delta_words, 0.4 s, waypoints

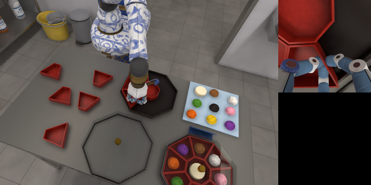R 41 725 445, 3 100 5, -14 5 -99, 0, tips 0 -8 144, 8 5 144, -6 1 143. Base. Camera 757, 6 83 56, 100 -7 0

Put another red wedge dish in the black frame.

R down 1 open 8t500495501i505503501m495503501 B500500500
